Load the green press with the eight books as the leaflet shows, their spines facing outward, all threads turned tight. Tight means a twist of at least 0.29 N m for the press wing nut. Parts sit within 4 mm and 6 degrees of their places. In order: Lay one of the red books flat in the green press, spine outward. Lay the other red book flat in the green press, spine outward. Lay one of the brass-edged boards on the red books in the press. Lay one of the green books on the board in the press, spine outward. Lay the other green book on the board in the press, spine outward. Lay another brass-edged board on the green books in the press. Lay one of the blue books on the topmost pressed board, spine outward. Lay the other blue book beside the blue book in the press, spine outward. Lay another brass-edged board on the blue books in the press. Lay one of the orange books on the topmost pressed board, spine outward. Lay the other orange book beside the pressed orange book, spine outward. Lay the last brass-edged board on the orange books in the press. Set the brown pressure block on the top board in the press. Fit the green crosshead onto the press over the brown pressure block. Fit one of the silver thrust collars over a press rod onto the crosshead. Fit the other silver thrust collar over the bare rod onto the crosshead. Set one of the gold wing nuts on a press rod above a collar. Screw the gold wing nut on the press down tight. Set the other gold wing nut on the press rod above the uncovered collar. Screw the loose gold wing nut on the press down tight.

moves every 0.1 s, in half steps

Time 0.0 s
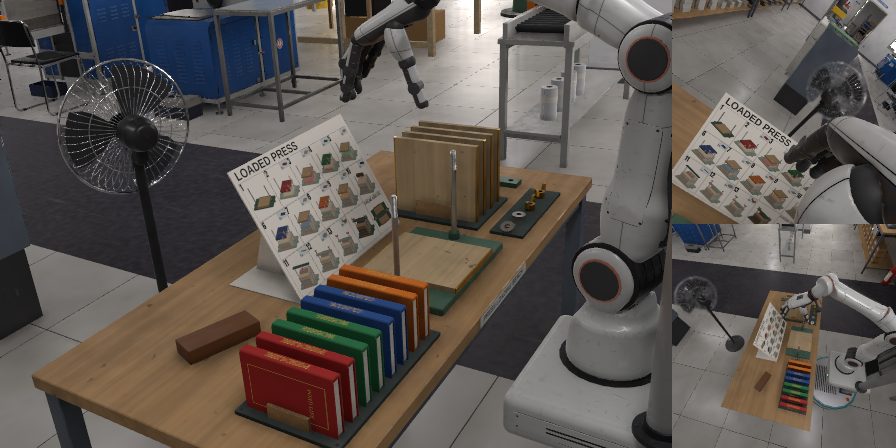C525 R515602598500600500417500556136t521485675i530648677m506649678r482650673l460647646e611570511

hold
Rt500498500i500503499m500501500
Rt500488495i500515492m500508495r500504498l500501499
Rt499477488i500525484m500520487r500509494l499508495
Rt500470480i500529477m500530478r500522485l498519485
Rt501475479i500522477m500527478r500530477l496530474
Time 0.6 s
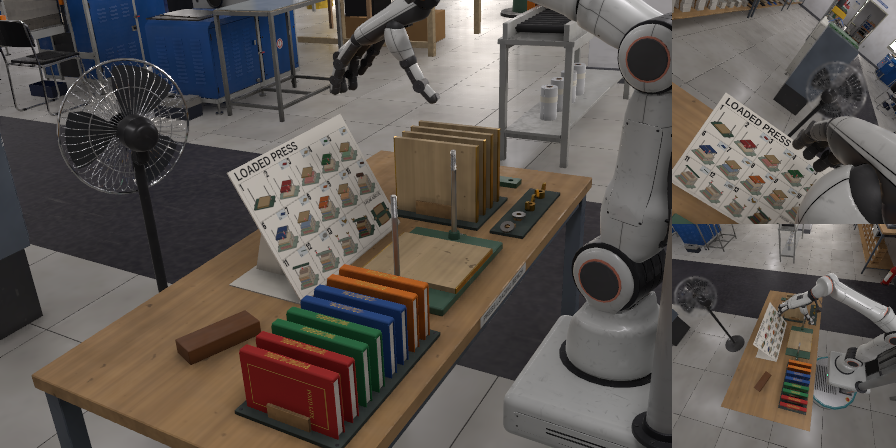C525 R515602598500600500417500556136t521457660i530676659m505674661r482666662l459658638e611570511

Rt503485485m500513486r500522481
Rt498494493i500506492m500507491r500509490l498513486
Rt499498498r500506493l499506493
Ri500501499l499505493
B495500500
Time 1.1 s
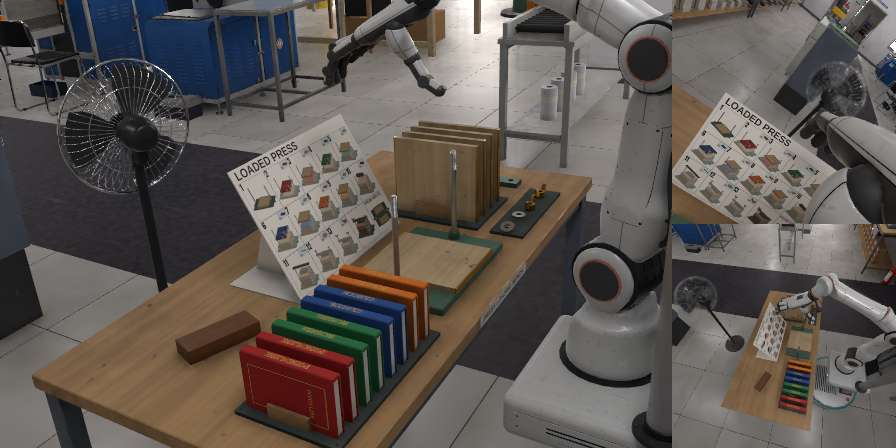C525 R515602598500600500417500556136t521447649i530685647m505685648r482685644l456677619e611570511

B482501500
R504498498 B469501500
B465501500
B473501500
hold
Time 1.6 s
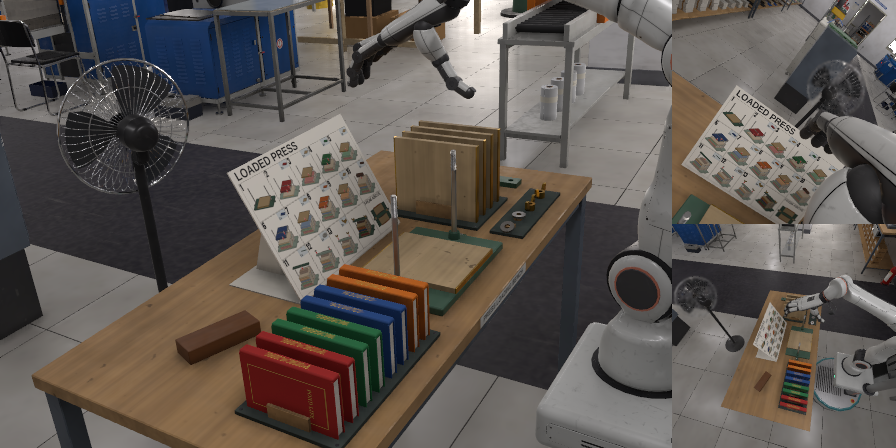C525 R527601589500600500417500556136t521447649i530685647m505686648r482686643l456679615e622570503

hold
hold
hold
hold
hold
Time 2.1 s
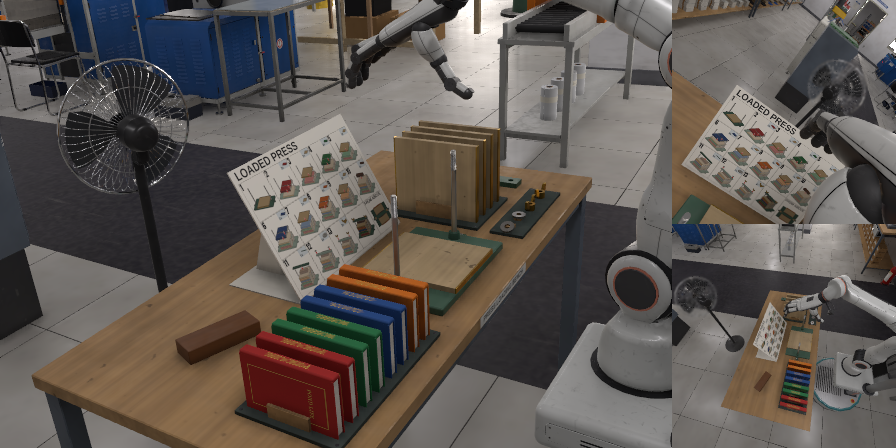C525 R526602590500600500417500556136t521447649i530685647m505686648r482686643l456679615e622570503

hold
R489512482502500497500t500503502i500496504m500496504r500496504l501498503
R474526458505500494500t500505503i500495506m500495506r500494506l501496505
R459534435507500490500t500505503i500495505m500495505
R451534424510498490500t500505503i500495505m500495505r500495505l501498503
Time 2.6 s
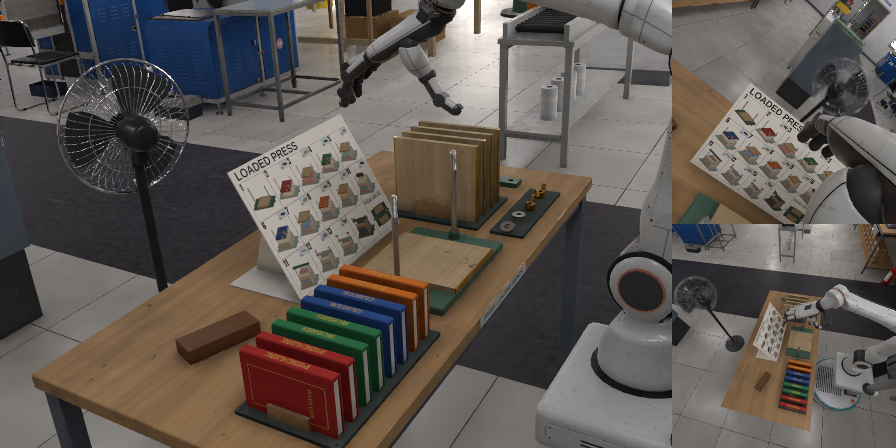C525 R521606582505600503417502556136t521451652i530680653m505681653r482681649l457676620e625570502

R446532415511498488500t500506503i500495504m500495505r500496504
R445526412511498488500t500502501i500499501m500499500l501497503
R444524411511496488500t500510507i500494503m500497501l501496505
R447526411510496487500t500502502i500499501m500499501
R447528411510496487500t500510507i500495503m500496503
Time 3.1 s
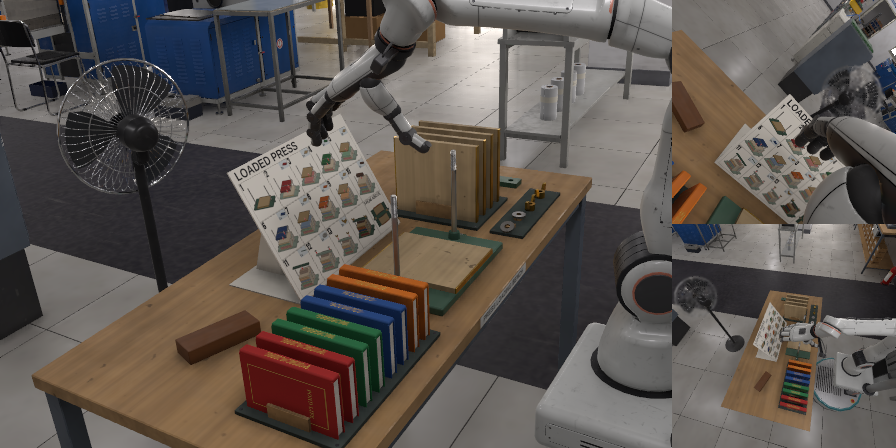C525 R505615556518597516417506555136t521460658i530674657m505676657r482677653l458672625e624570508

R447528411511496488500t500496498i500502500m500500501
R448530412513496490500m500500501
R449534410514498488500m500501500
R451538412514498488500
R452542410515496486500
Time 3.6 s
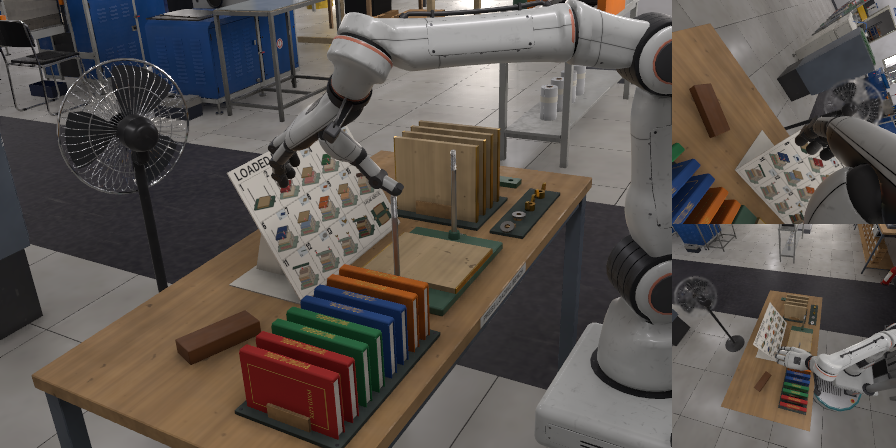C525 R491624532528591531417507555136t521457656i530675657m505675658r482677653l458672625e608570509

R454544414515496486500
R456546415517496487500
R457550414520496487500
R460552416520496487500
R460558416521496485500
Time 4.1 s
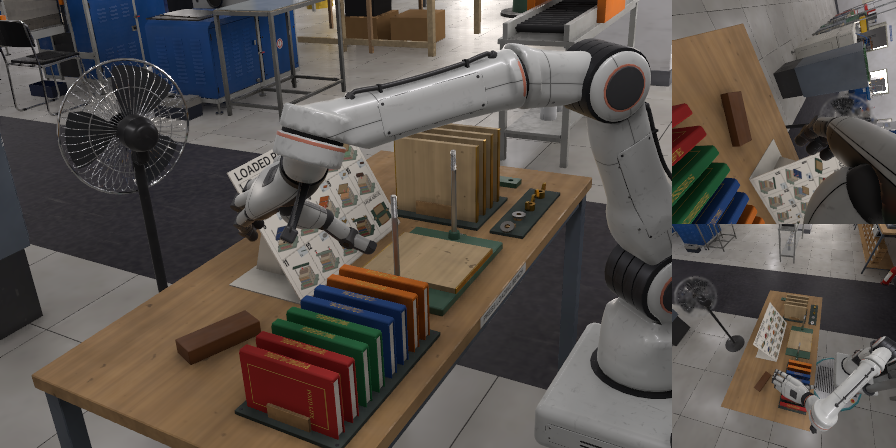C525 R480635511536581546416507554136t521457656i530675657m505676658r482677653l458672625e586575500

R462560420522496487500
R464566421525498486500
R465568422525498486500
R467572423525498486500
R472574427525496486500
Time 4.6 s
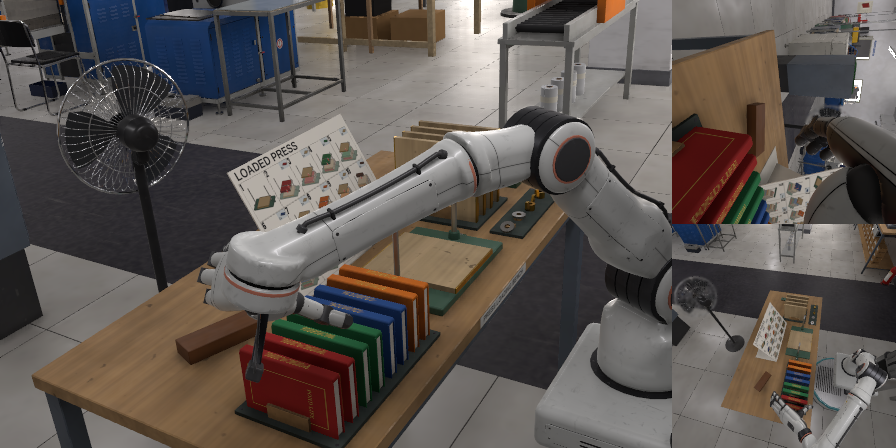C525 R470652491544563564416504553136t521457656i530675657m505676658r482677653l458672625e563592482

R475578432528496486500
R477574441527498487500
R482572450524498488500
R486572455524498488500
R492570464523500489500
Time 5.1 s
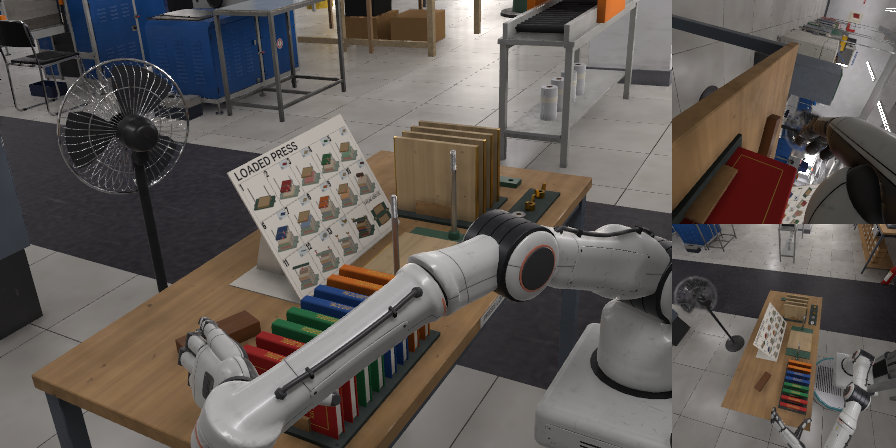C525 R464673473548538579415501552136t521457656i530675657m505676658r482677653l458672625e548621465

R501560486517500490500
R507544500512500494500
R506520505
hold
hold
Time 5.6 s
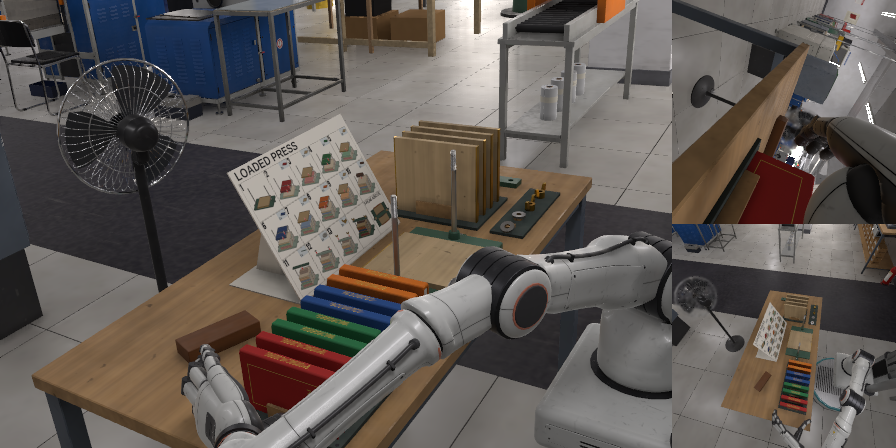C525 R465681473550530581415500552136t521457656i530675657m505676658r482677653l458672625e546633461

hold
hold
R503496502
R505494504
hold
hold
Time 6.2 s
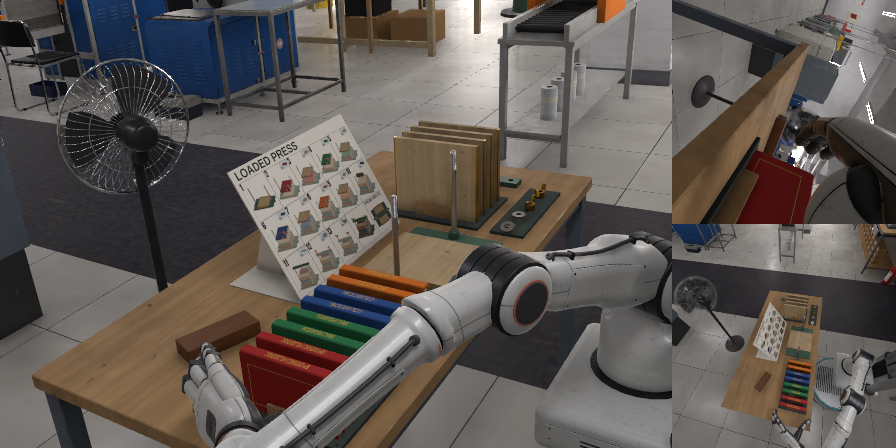C525 R465680473550530581415500552136t521457656i530675657m505676658r482677653l458672625e546632462

hold
R508502513
R517506525
R520506530
R519506529
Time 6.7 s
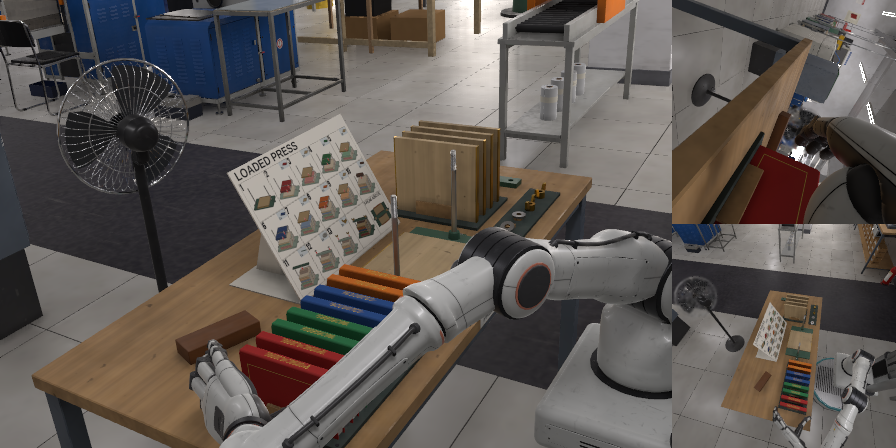C525 R467681476550530581415500552136t521457656i530675657m505676658r482677653l458672625e547625464

R517506527500502500500
R518506526
hold
R505498506
hold
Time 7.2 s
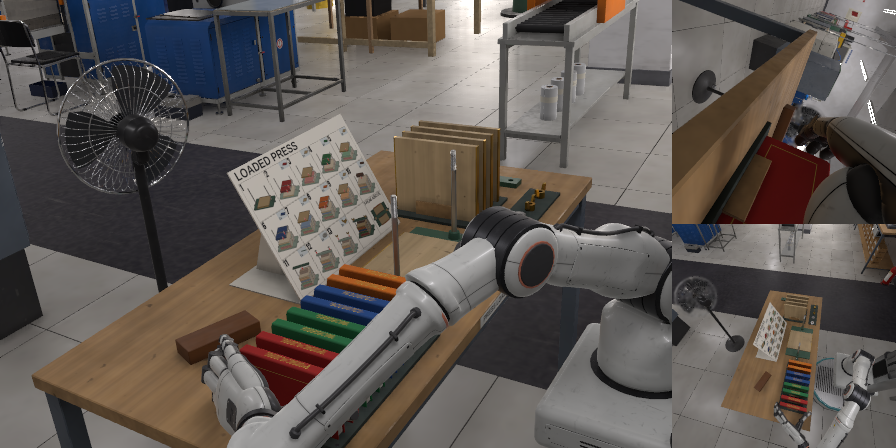C525 R470683482550530581415500553136t521457656i530675657m505676658r482677653l458672625e548620466

hold
Rt500501503i500497503m500498503r500498503l501496504
R503498500t500509507i500491507m500492507r500492507l502491509
Rt500513509i500488510m500488510r500488510l502489511
Ri500488510m500487510r500487510l501489509
Rt500504504i501500500m500495504l500495504
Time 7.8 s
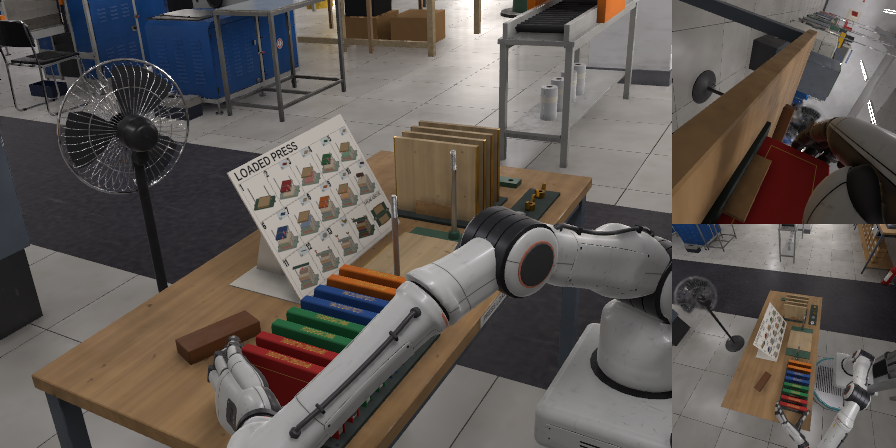C525 R470683482550530581415500553136t521466664i530667666m505666668r482666662l460660637e548620466

Rt500504503i500496500m500499498r500498501l500501500
Rt500514506i500490502m500497498r501497501
Rt501525508i499483505m501493499r501496501
Rt501523508m501492501r501494502
Rt500526509i499479509m501487505l500497502
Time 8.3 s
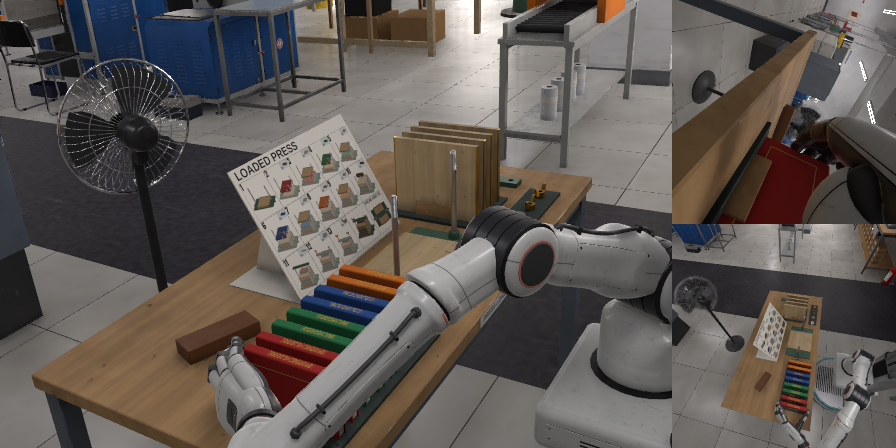C525 R470683482550530581415500553136t522472667i530664666m506664666r482665663l460659638e549620466

Rt499528508i499478509l500496503
Rt499529508m500487506
Rt498530508m500487504l499500500
hold
hold
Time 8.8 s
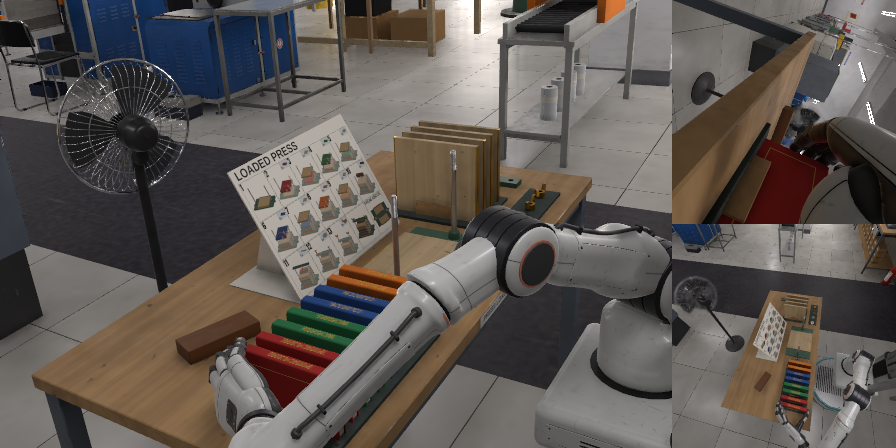C525 R470683481550530581415499552136t522472668i530663668m505663669r482664664l461652642e549620466

R505494504
R505476504
R505450504498502499500
R504424505494502501500t494529507i498478507m500487503
R504412505487500500500
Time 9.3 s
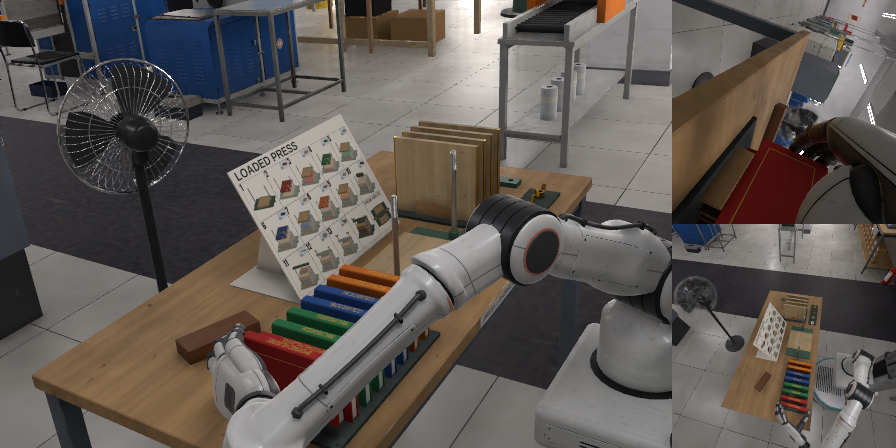C525 R470674482549531581414501552136t523471668i530662668m506662670r483663664l461651643e551615467

R504400508478496499500
R504388511470494497500
R504386518466492499500
R505386524464490501500
R508392533464490501500
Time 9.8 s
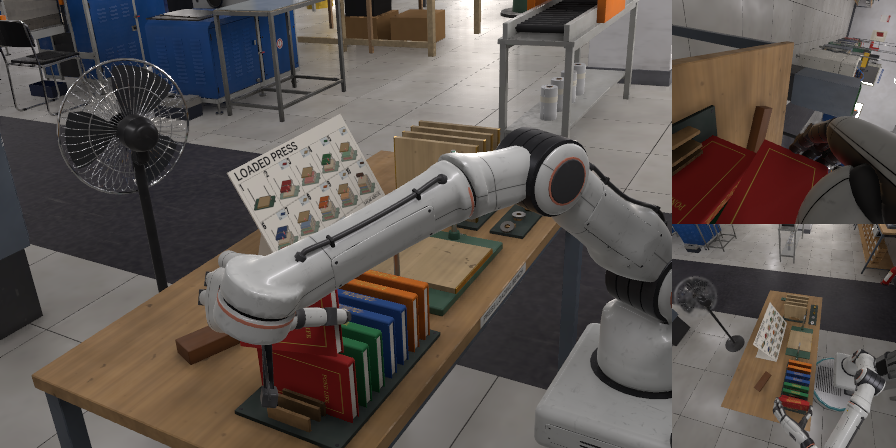C525 R470647485545551573411516544136t522471668i530662668m506662669r483663664l461651643e561596478

R508392543464490501500
R509402559466488502500
R511412573466488505500t495530508i499480507m501489503
R513426589466488505500
R516444599468488503500
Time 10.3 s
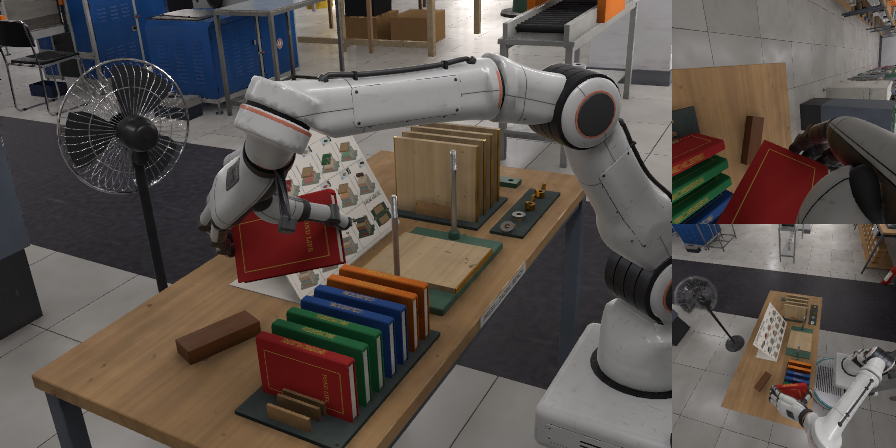C525 R472625499538571559408526528136t521471668i530662669m506662670r483663664l461652643e576580495

R518464603469486505500
R519478609470486507500
R521490610471486506500t498530507r500495502
R524498612471486506500
R525506608472484507500
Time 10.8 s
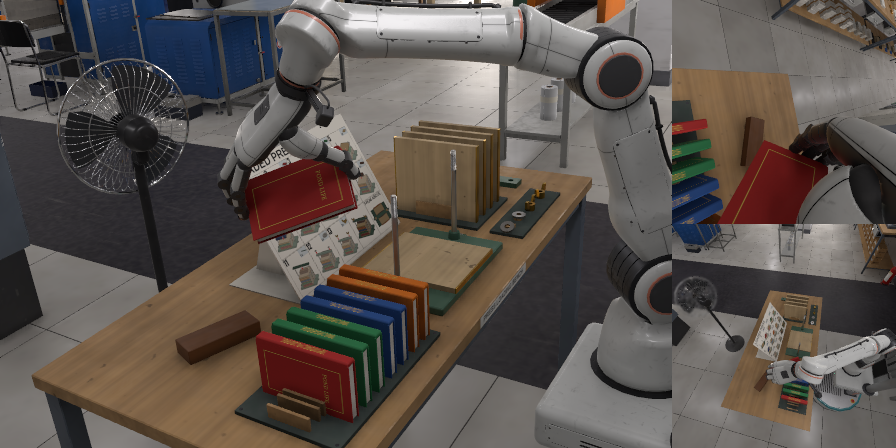C525 R476620526529587540404529506136t520472668i530662669m506663670r483663664l461652643e591573510

R528510610475484507500t499529507r500494502
R531514610475484507500
R533516607476482505500
R537520605476480505500
R540524601479482505500
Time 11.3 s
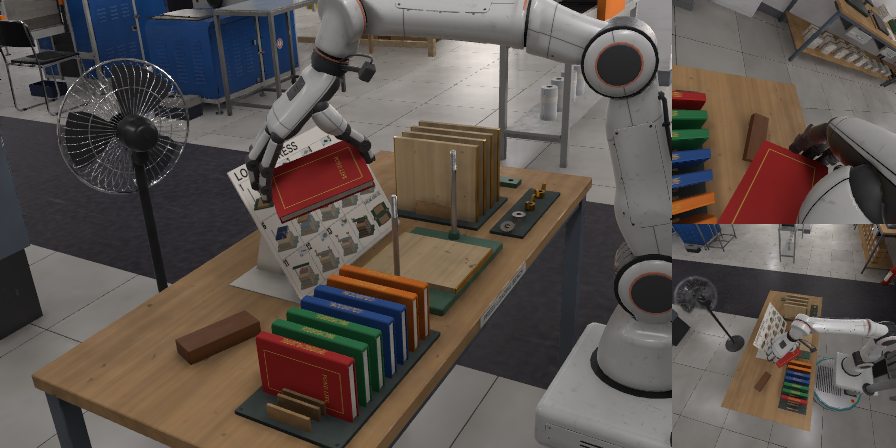C525 R483624554519596522404523483136t521472668i530662669m506663670r483663664l461652643e597572517

R542528601480482503500
R546530599479480502500
R550532594480478500500
R552536588483476500500
R555542583484476498500
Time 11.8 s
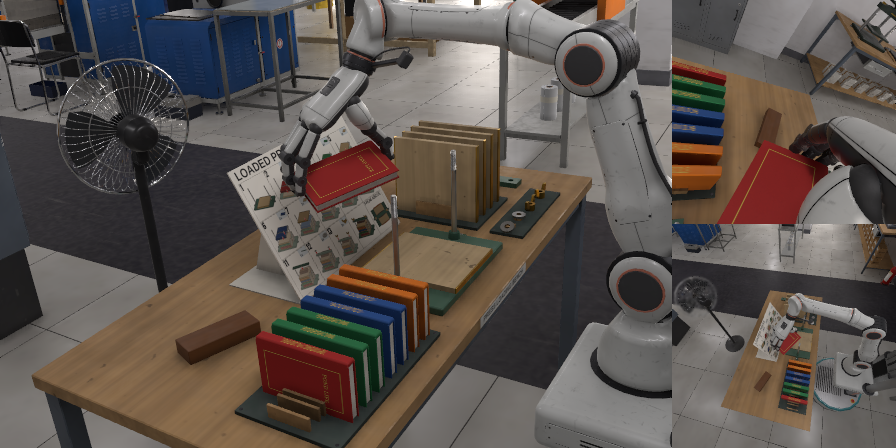C525 R495634582512599504411513457136t521472668i530662669m506663670r483663664l461652643e593575530

R558548580484476498500t499528507
R558556573482476497500
R558564566484474495500
R556572556485474494500
R552578548486474492500
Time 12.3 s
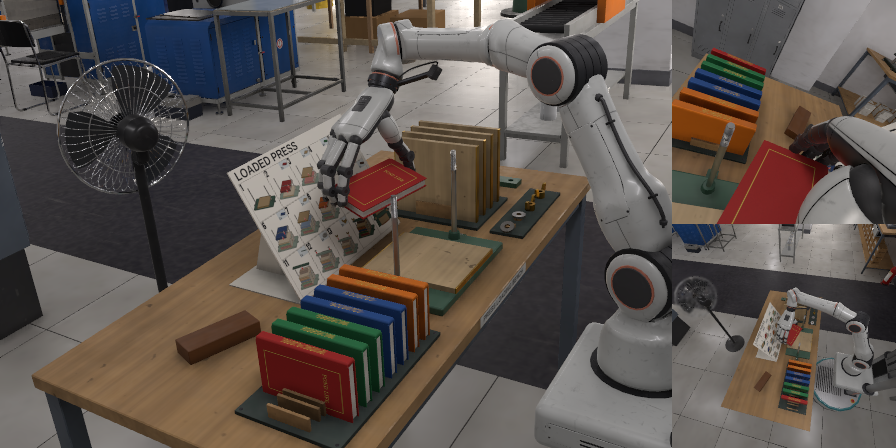C525 R511650601512599492424504435136t521472668i530662669m506663670r483663664l461652643e587584549

R544588538486472492500
R536596529484472491500
R525598521486472489500t499528507r500493503
R518596513487474490500
R509578504492482494500
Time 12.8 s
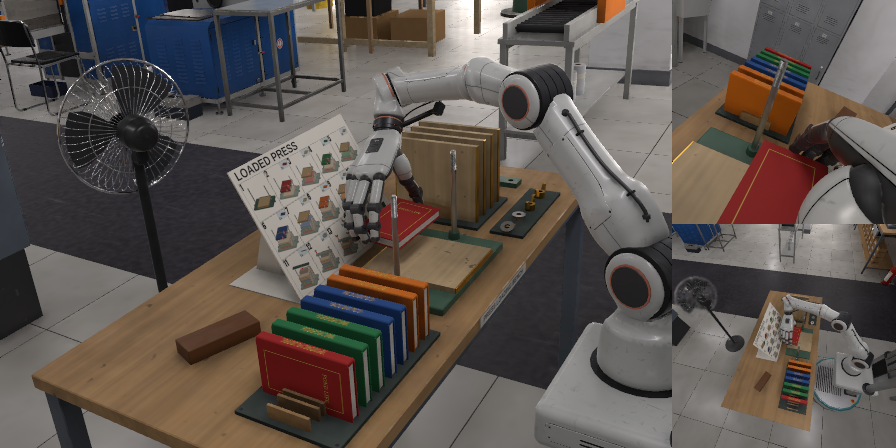C525 R519673609519597483441498419136t521472668i530662669m506663670r482663664l461652643e579599565

R503554500496492495500
R501524496
R501506496
hold
R500496500500498500500
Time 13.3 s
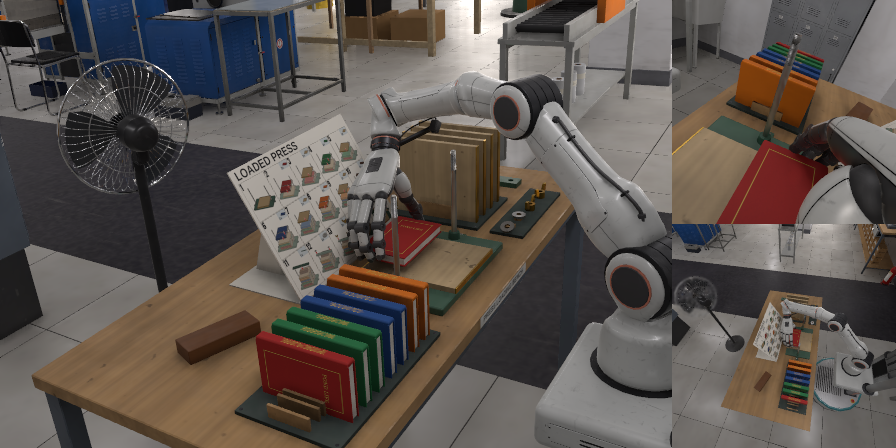C525 R521683609523596481446497416136t522472668i530662669m506663670r482663665l461652643e577603567

Rm501488502r500492503
hold
hold
hold
R501498496
R502498494
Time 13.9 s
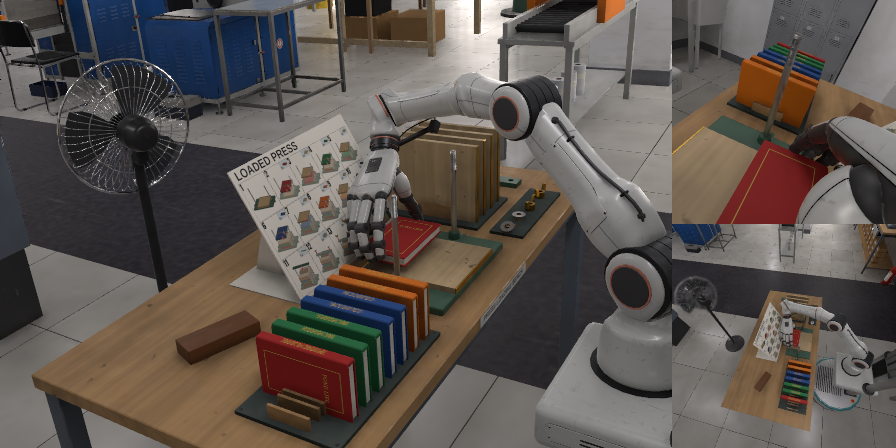C525 R520683608523595481447496416136t522472668i530662669m506662670r482663665l460652643e576603567

hold
hold
hold
R502508501498500499500
R503520502
R503522502498502499500t497528507i499480506r501492503
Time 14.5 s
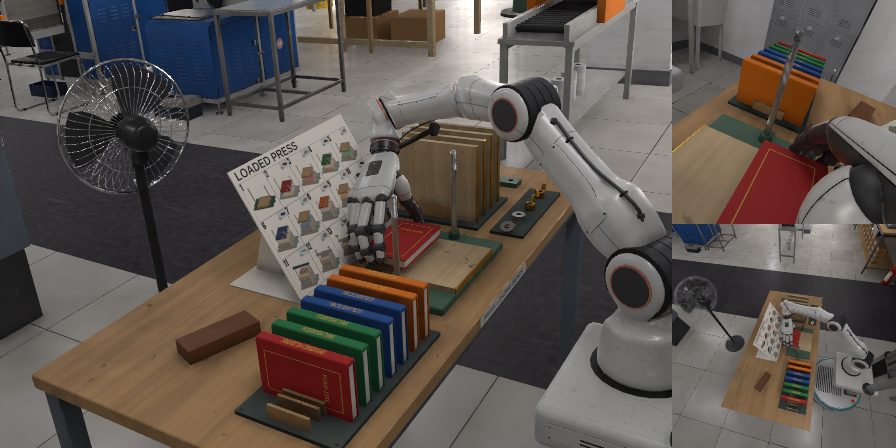C525 R521686609524595481447496416136t522472668i530662669m506662670r482663665l460652643e576604568

R503516500
R503508500500500500500
hold
hold
R501498498t500516506i499490503m501494501r500496502l500501499
Rt501500500i500500501m500500501r500499500l500501500
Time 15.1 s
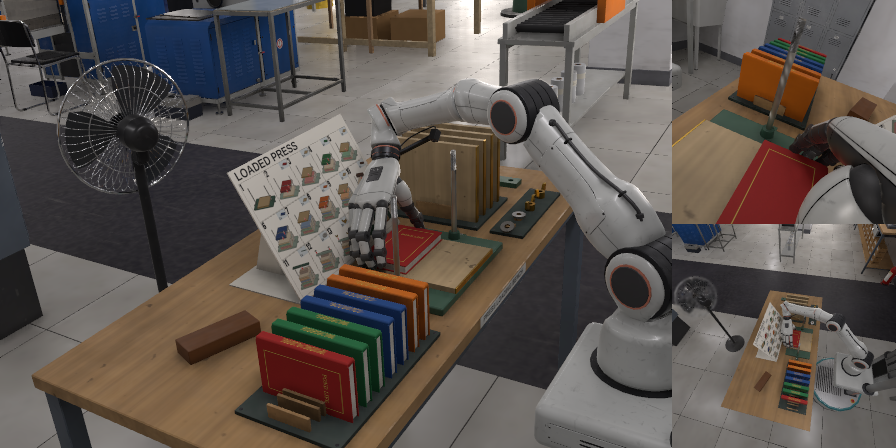C525 R521688609524595480446496416136t522471668i530662668m506662670r482663665l461651643e576605569

Rt500499499i500501499m500501499r500501499
Rt501499499i500502499m500502499r500502498l500503498
Rt500499499i500502498m500502498r500502498l500503498
Rt498498499i500502498m500502498r500503498l500503498
Rt498491495i500507493m500508493r500508494l500508494
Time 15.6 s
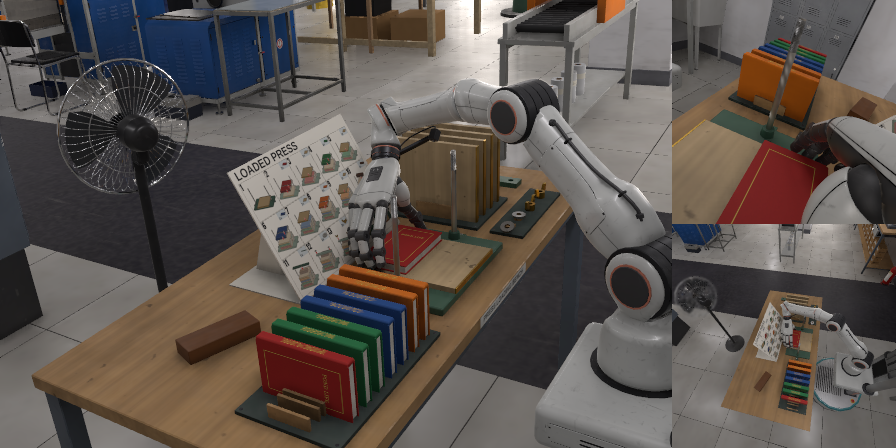C525 R521688609524595480446496416136t522467665i530666666m506666667r482666662l461655641e576605569

Rt496487489i500510491m500510491r500509492l499514488
Rt499491491r500508492l498516485
Rt500498495m500504496
Rt502502500
Rt501501501l499503497
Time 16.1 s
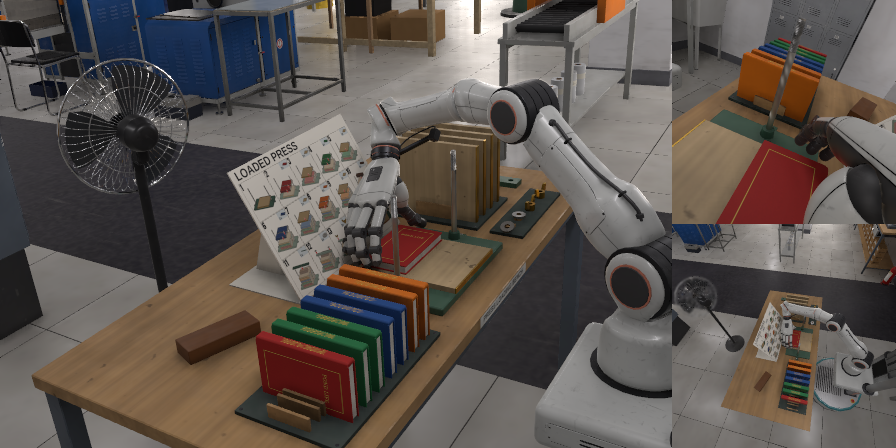C525 R521688609524595480446496416136t521457656i530675658m506676658r482676653l459670627e576605569

hold
hold
R500480503
R498460506
R487444490507506500500
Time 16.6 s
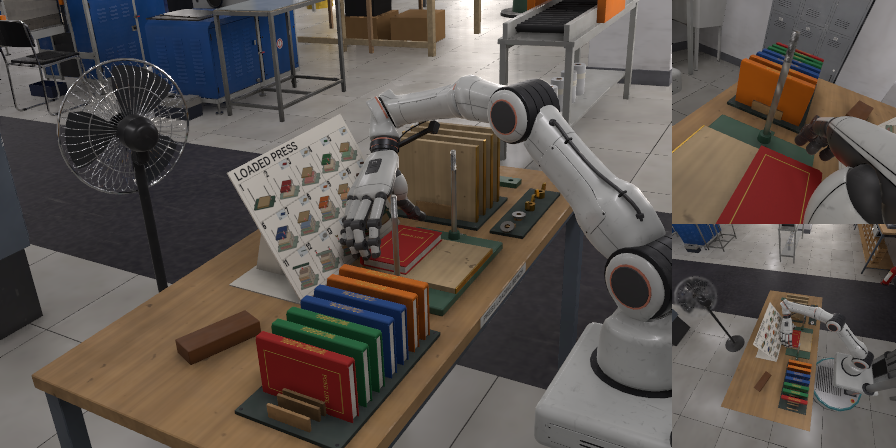C525 R520683610524595480446496416136t521457657i530676657m506676658r482676653l458672625e576605569

R474436468516512499500
R456428445523516499500
R446432435527518500500
R442434430532520501500
R442434427533522502500
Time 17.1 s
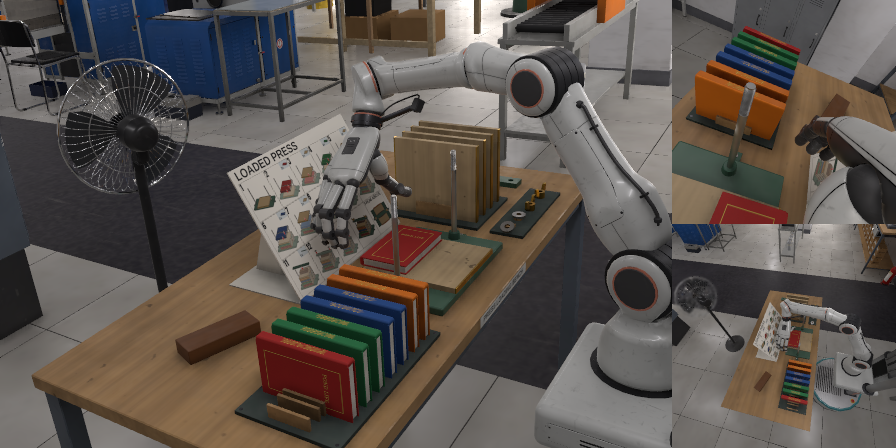C525 R507665595524597500432517428136t521457657i530676657m506676658r482676653l458672625e580588550

R444434424532520504500
R444438424529518504500
R444440421531518505500
R443444418532518504500
R444448414534518505500
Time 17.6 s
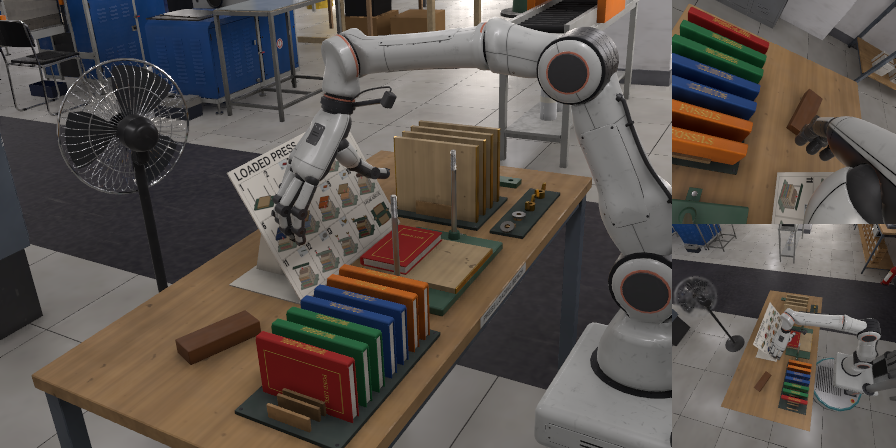C525 R491650576526593524421535450136t521457657i530676657m506676658r482676653l458672625e586577529

R448454412532518507500
R449458408532518507500
R448464405532516507500
R449472400532514507500
R455478400532514507500
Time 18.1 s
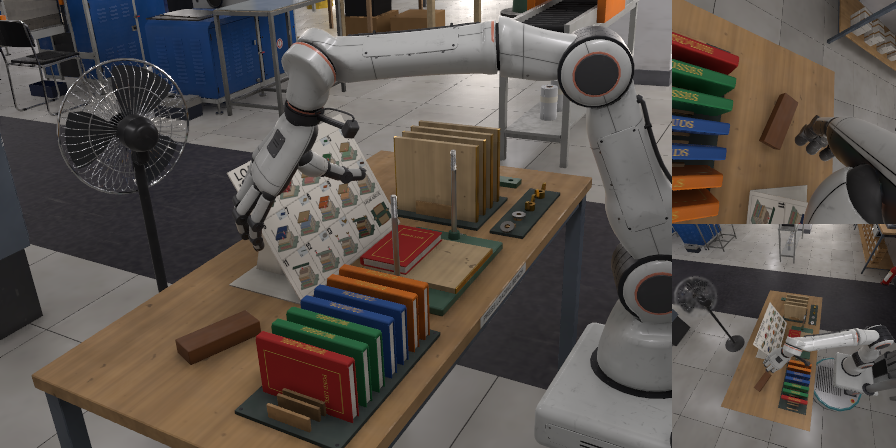C525 R477640551529583547413543477136t521457657i530676657m506676658r482676653l458672625e588574516

R459488398531516508500
R460496393531516508500
R464506394531514508500
R470516396531514508500
R477526396531516508500
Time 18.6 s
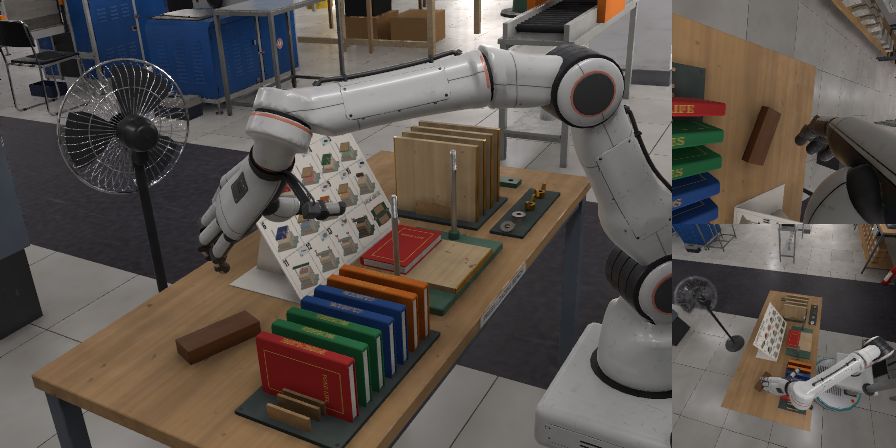C525 R467640524532569565408539505136t521457657i530676657m506676658r482676653l458672625e579578504

R480536399532516507500
R485546399534516508500
R491556404531516508500
R498564412531516508500
R503570418531518508500
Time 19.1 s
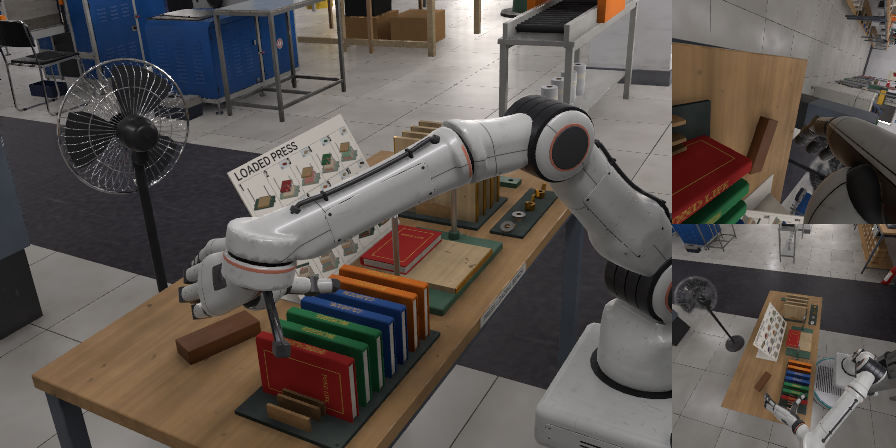C525 R464654498538550577408524530136t521457657i530676657m506676658r482676653l458672625e564590487

R509578424531518508500
R514584431530518510500
R520588440530518510500
R524588453528518509500
R527576477524516505500
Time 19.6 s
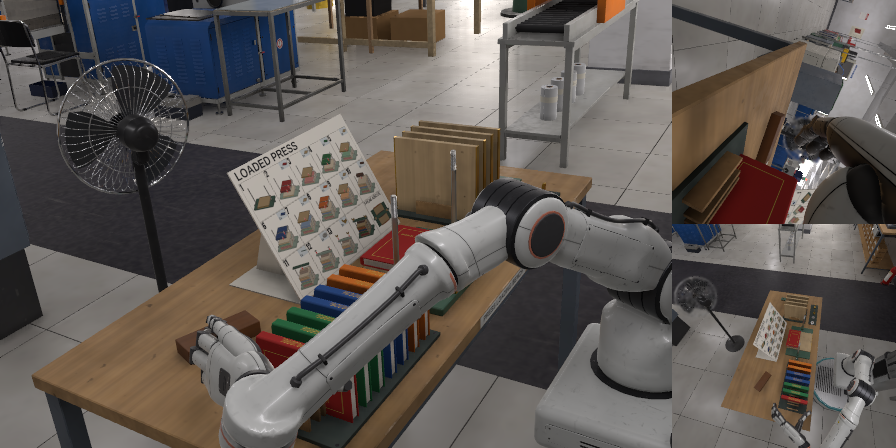C525 R468675481546534582413503548136t521457657i530676657m506676658r482676653l458672625e552612469

R527554500516512502500
R517524510
R508508506
hold
hold
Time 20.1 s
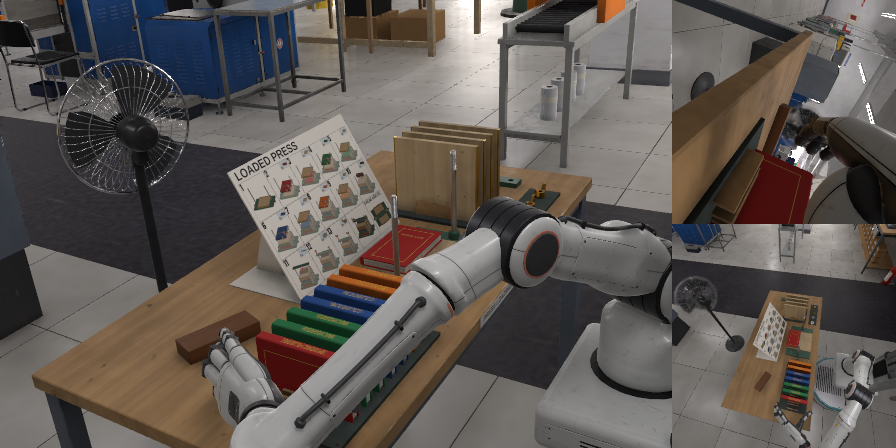C525 R471680482549530582414500552136t521457657i530676657m506676658r482676653l458672625e550617466

hold
hold
R502500504
R504500505
hold
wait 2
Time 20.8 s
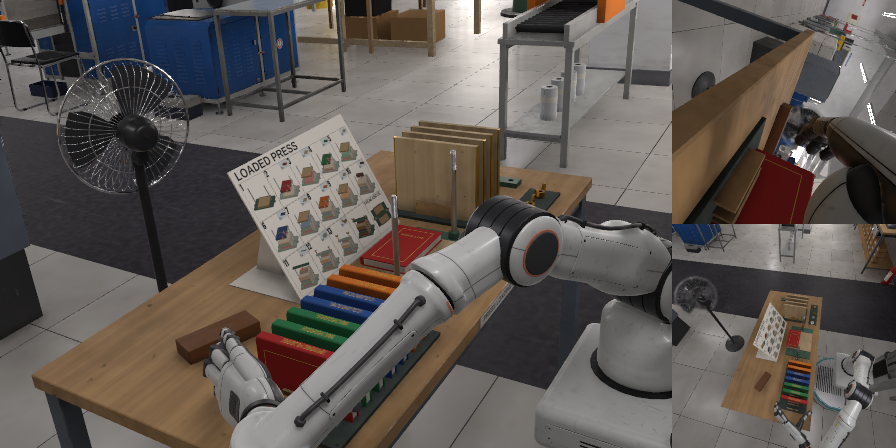C525 R471680482549530582414500552136t521457657i530676657m506676658r482676653l458672625e550617467

R511504518500502500500
R521508533
R525510541
R522510534502502501500
R515508521
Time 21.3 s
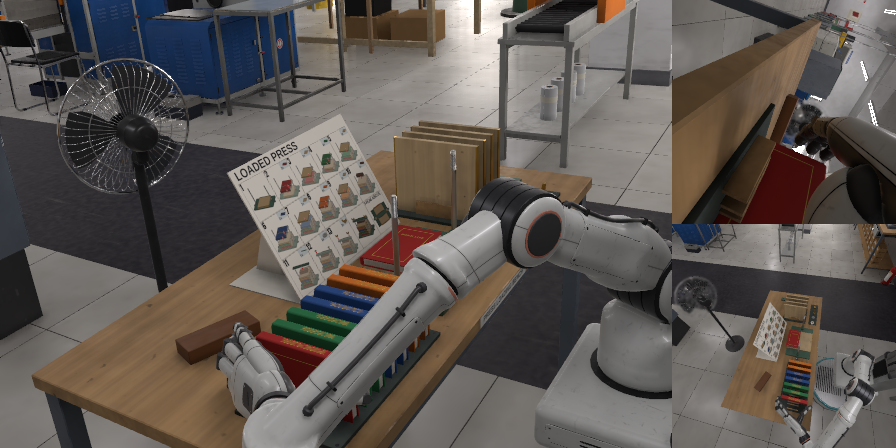C525 R475682489550530581415500553136t521457657i530676657m506676658r482676653l458672625e551612470

R507502508
hold
hold
Rt500501502i500496503m500497502r500498502l501496504
Rt500509507i500491508m500492508r500493507l502491509
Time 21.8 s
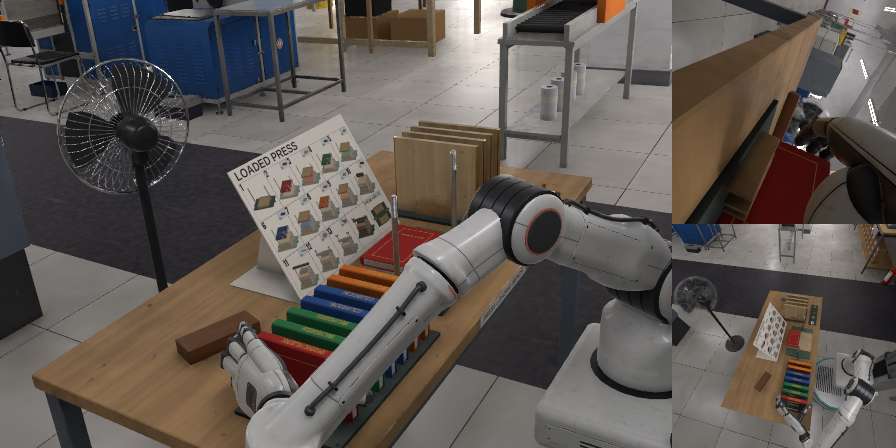C525 R476683491551529581415500553136t521458658i530673659m506674659r482675654l459670628e552611470

Rt500513509i500487510m500488510r500489510l502489511
Ri500487510m500488510r500488510l501489509
Rt500503503i500500499m500491506r500488509l500495505
Rt500504503i500494502m500498499r500498501l500499501
Rt500514506i500488503m500496498r500496501
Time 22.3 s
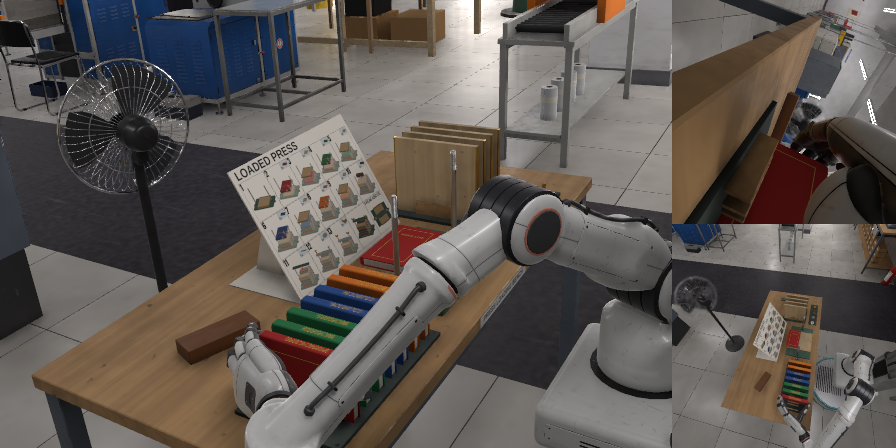C525 R476683491551529581415499553136t522468666i530664666m505665668r482665664l460659638e552611470

Rt501526509i499481506m500493499
Rt500524508i499483506m500492501r501495502
Rt500527509i499478509m501487505l500496503
Rt499529508i500477509l500495504
Rt499530508i500476509m501486505l500495504
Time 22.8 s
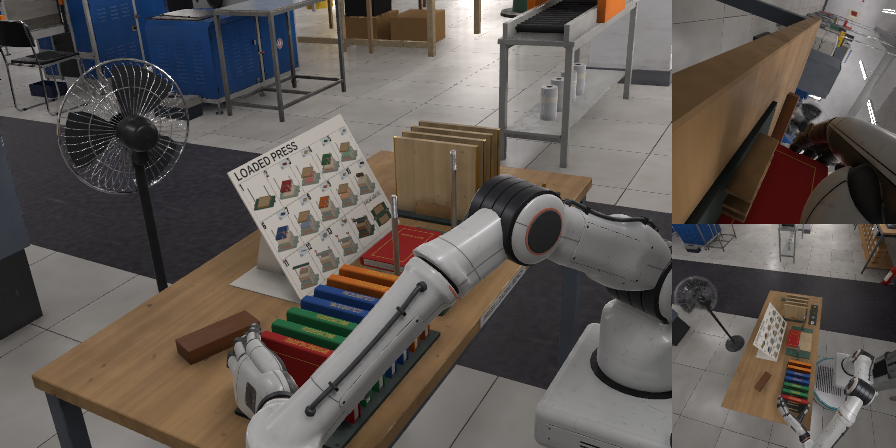C525 R476683490550530581415499553136t523471668i530663668m506663669r482664664l460656640e552611470

Rr501495502
R505498504498502499500
hold
R505496504
R506476502t497530508m500488503
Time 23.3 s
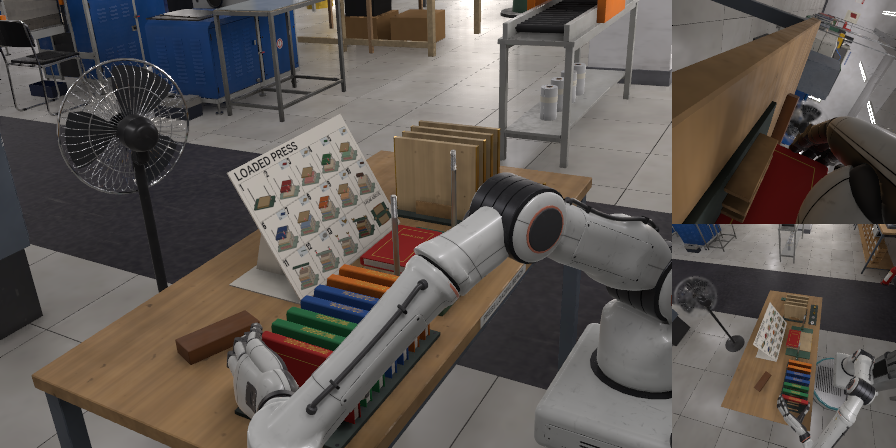C525 R476682490549530582415499552136t523471668i531662669m506662670r483663665l460653642e552610470

R506450502499504502500
R505422504498506506500t493530508
R504408505496506512500
R505394504495508521500
R508386503493510530500
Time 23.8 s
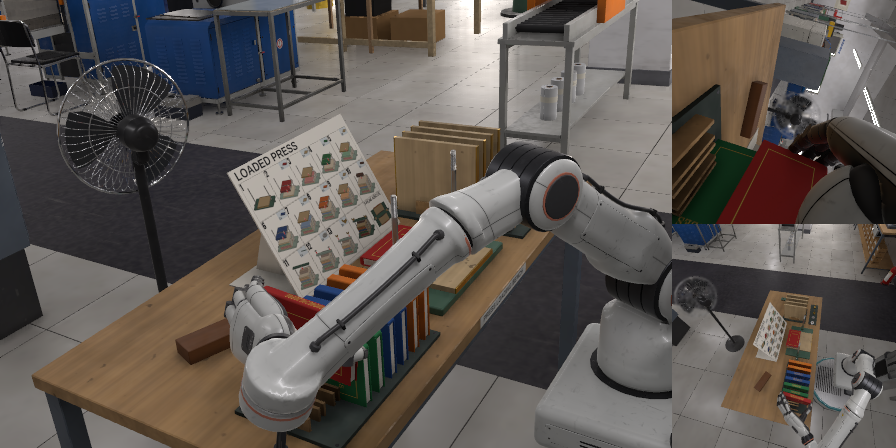C525 R477660491549539578417491556136t522470667i531661669m506662670r483662665l460653642e558601474

R508382506491512536500
R511386508491512533500
R515384513491510533500
R524386518489510532500
R536390529489512532500
